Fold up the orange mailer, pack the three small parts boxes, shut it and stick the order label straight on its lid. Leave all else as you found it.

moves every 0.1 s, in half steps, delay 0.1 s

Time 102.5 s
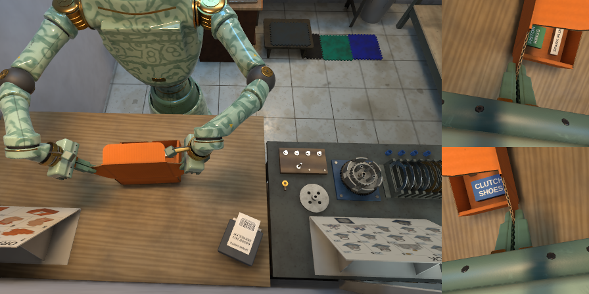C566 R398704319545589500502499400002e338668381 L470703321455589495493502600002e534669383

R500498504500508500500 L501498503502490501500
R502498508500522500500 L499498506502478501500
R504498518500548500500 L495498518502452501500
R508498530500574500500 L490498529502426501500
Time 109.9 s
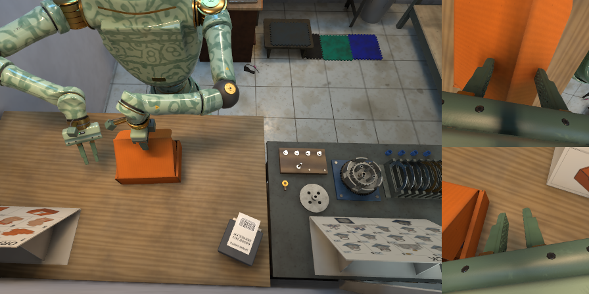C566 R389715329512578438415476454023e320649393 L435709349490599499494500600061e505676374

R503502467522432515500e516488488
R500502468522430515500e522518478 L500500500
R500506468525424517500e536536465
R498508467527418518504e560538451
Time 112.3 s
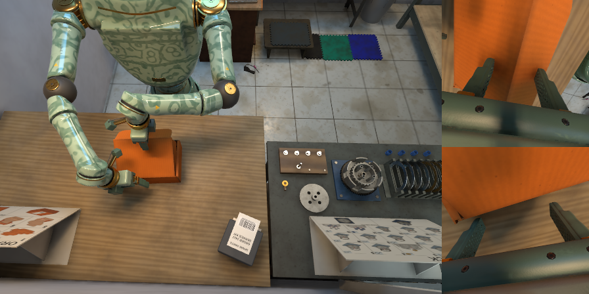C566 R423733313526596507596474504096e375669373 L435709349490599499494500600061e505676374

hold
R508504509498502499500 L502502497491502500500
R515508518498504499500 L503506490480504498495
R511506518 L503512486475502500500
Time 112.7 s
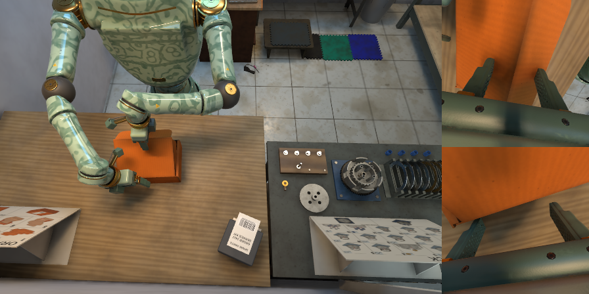C566 R425734315526596506596473503096e374669373 L435709348490599494495505600061e506676374

R504502514 L502520485475502500500
R500500509 L500524484478500499500e500538512
L499526486480500498500
L499526490488500500500
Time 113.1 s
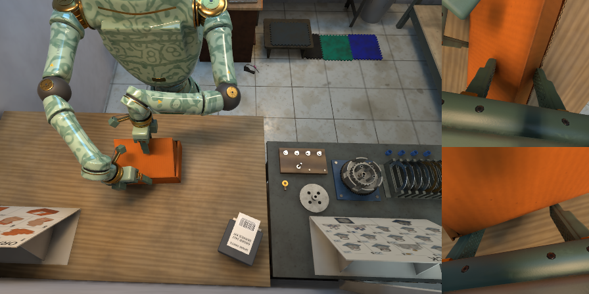C566 R425734317526596505596473503096e370669373 L436714345491597477496523597056e507682376

L501528494
L501528498
L501526503507500499506
L500524504521500500500
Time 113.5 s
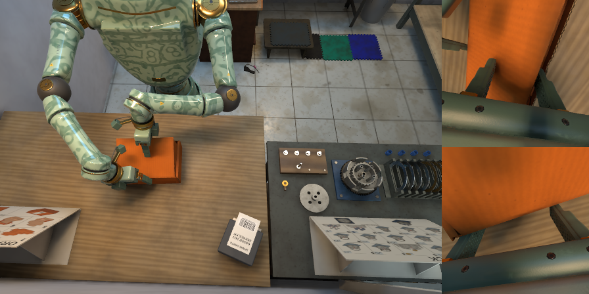C566 R425734317527596505596473503096e370669373 L436719344491596474496526597057e507687378

L501518507530500501519
L500516516530500501500
L498512524522500501510
L498512524517500503500
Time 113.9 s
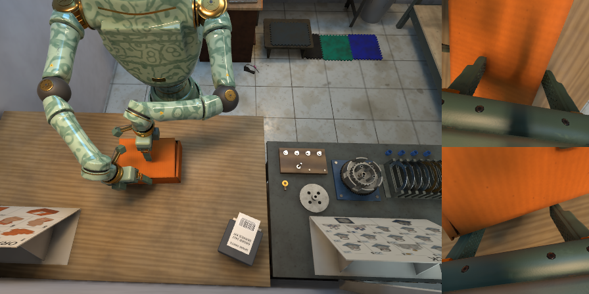C566 R425735317527596506596473503096e370670373 L436722346491599492496508600092e506687377

L500514516513500501500
R500498500 L499516511
L499516506
L500512504
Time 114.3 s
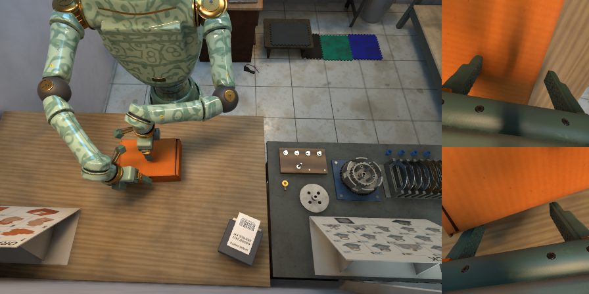C566 R425734317527596506596473503096e370670373 L436725349490600499496501600092e505688378

L501510503
L501510503
L501510503
hold
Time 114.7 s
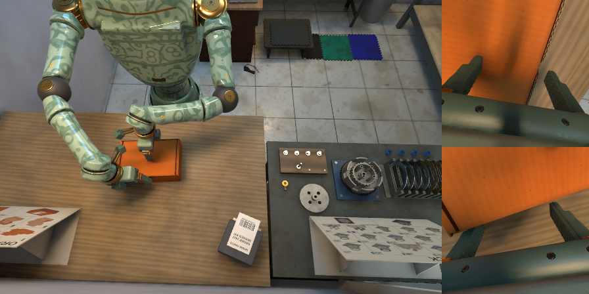C566 R425734317527596506596473503096e370669373 L436727349490600498497501600092e505689378

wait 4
R501500498
hold
hold
hold
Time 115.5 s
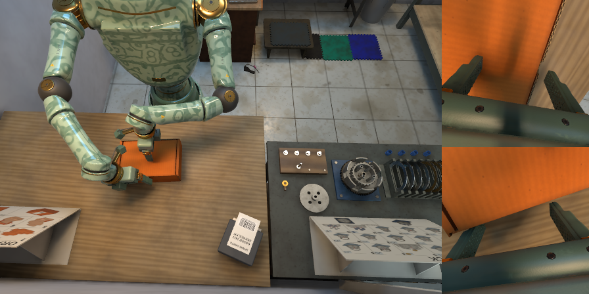C566 R426734317527596506596473503096e371670373 L436727349490600498497502600092e505689378

R477460480508528502465 L510458503502500501488e509476492
R455422465516556504460 L524414498497502501482e525448484
R451426477519574504463 L557424473488506500500e547458494
R454452497523582504488 L588462451483510502495e567492515
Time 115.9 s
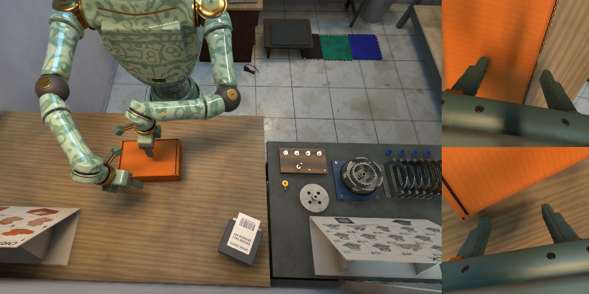C566 R421726313526596506595475481059e370665372 L438718348490599497497503600074e508684376

R454464504525584505500 L604480439478512502500e574514528
R456466505525586505494 L607486437477512501495e569522532
R456466509523588504500 L605488438477512501500e560524536
R454468515521584507486 L603488437475512500495e554524538
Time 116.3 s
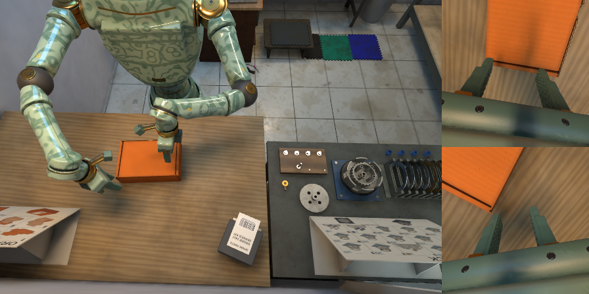C566 R410717312526596505564487424041e361657373 L459712336488598482505518598064e523685382

R456476544512566516500 L601488440477510501500e546522536
R459490576503550523486 L596490444477510501495
R461496600498536529500e435432534 L595488442477510501500
R464500613496526532500 L599486439477510501496
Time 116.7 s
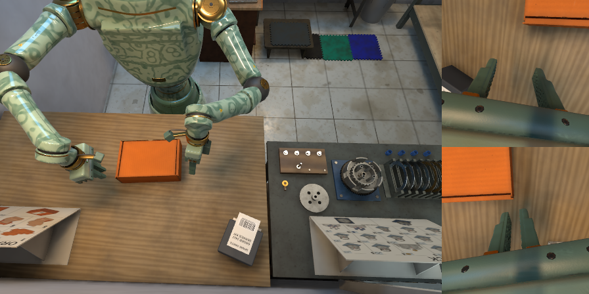C566 R401713322517599501517498401013e346647377 L482710323485593467514535593054e534690390

R473502584497516526500 L606486436474510501500
R489500535500506512500 L605488438474512501495
L605488438475512500500
L606486436474510501495
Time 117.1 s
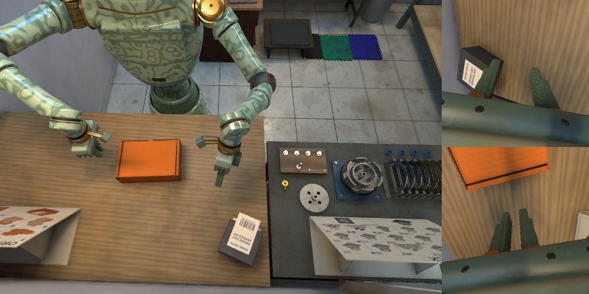C566 R395713338500600496504496400013e340637383 L504707310480586453521551584045e540692395

L601486440474510501500
L593486445477510501500
L563490462484506500500
L526494483491502500500
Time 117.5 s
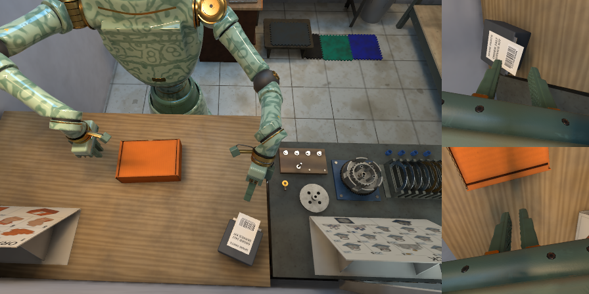C566 R395713338500600497504497400013e340637383 L526705296475576441528564571040e542690396

hold
hold
hold
L499500502
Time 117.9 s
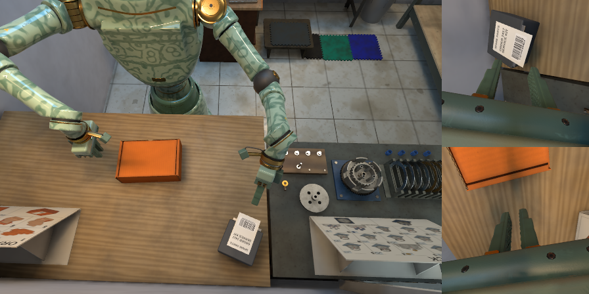C566 R395713338500600497504497400013e340637383 L530704294475574438529567569040e542689396

L498508499494500503500
L497532494472500512500
L496556491454500520500e493584561
L499564493448500523500e478594563
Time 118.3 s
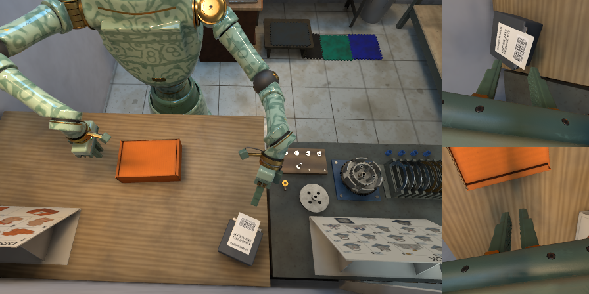C566 R395713338500600497504497400013e340637382 L529707293472568432526574562040e542694399

L498558487450500520494
L491552467462498515500
L484542452476498509496
L479528456488498505500
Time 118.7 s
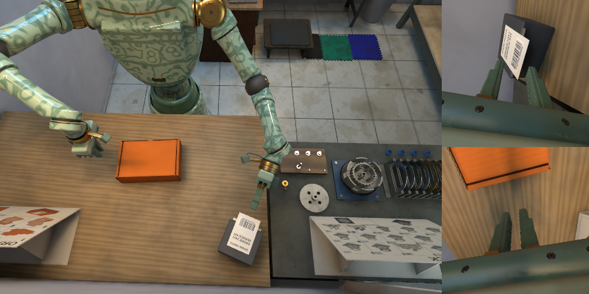C566 R395713338500600497504497400013e340637383 L528720289464536414514593533034e535710407

L483514470497498501479
L493504484
hold
hold
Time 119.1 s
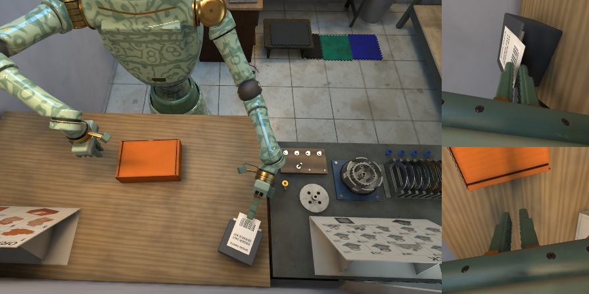C566 R395712338500600497504497400013e340637382 L526724283464531412512595529008e529709402

L497500501500500500492
hold
hold
hold
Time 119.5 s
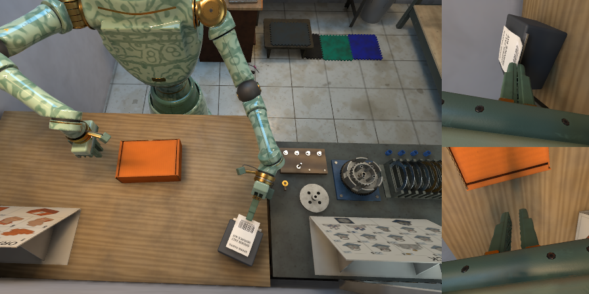C566 R395713338500600497504497400013e340637383 L525723281464530412511595528000e528709401

R500500500 L501500503
L501476503
L501452505
L503440506
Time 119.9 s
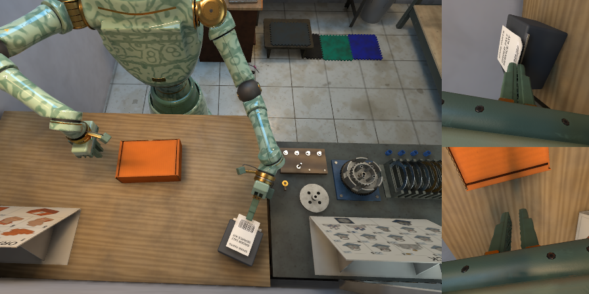C566 R395713338500600497504497400013e340637382 L525722282464531412512595528000e529709401

L505438512
L503438511
L502448508
L501470505
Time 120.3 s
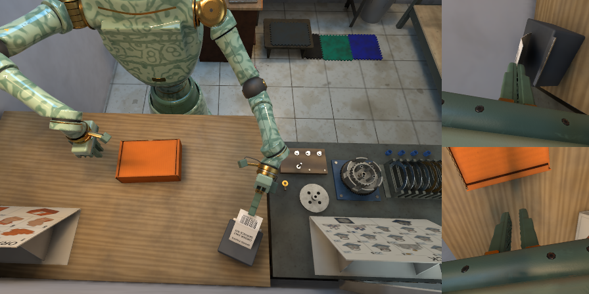C566 R395713338500600497504497400013e340637382 L526709283464531412512595529000e534706402

hold
hold
hold
Le510494503
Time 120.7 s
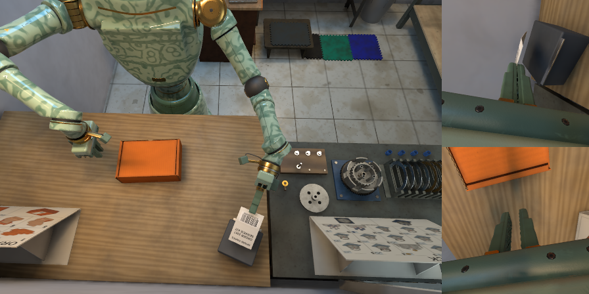C566 R395713338500600497504497400013e340637382 L526705284464531412512595529000e535705402

Le528480507
Le538472510
Le539468508
Le537466507
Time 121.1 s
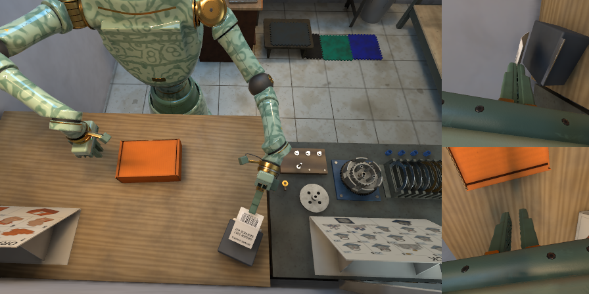C566 R395713338500600497504497400013e340637382 L526705284464531412512595529000e540701403

Le534464505
L498498503e529464505
L471500523500496500500e532476521
L432502547500492500500e528500536
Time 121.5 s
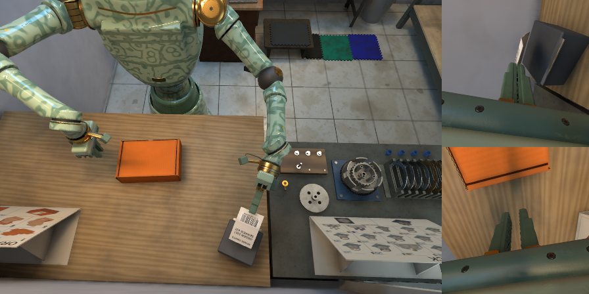C566 R395713338500600497504497400013e340637382 L526705284464531412512595529000e548694405

L407502562500492500500e505534540
L399498564500490500500e478564534
L399498564499488502500e456578528
L403498565499486502500
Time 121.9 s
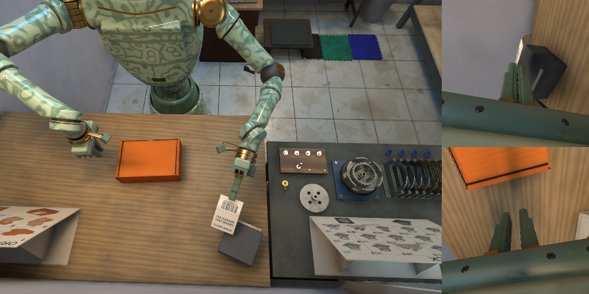C566 R395713338500600497504497400013e340637382 L508706296470532410510595530000e549700413

L403498565500486500500
L403500565500486500500
L403500565500486500500
L403498565500486500500
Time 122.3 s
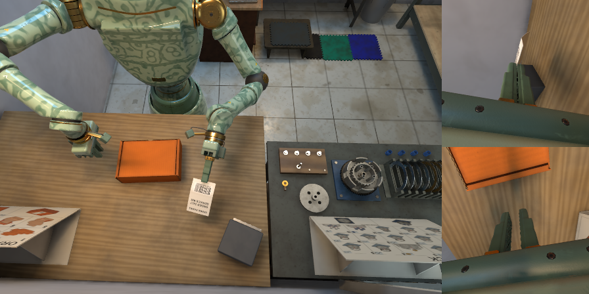C566 R395713338500600497504497400013e340637382 L486706310479531407507595530000e535716417

L403498565500486500500e391558518
L401500565500488500500e383552523
L401502565500488500500
L403502565500486500500
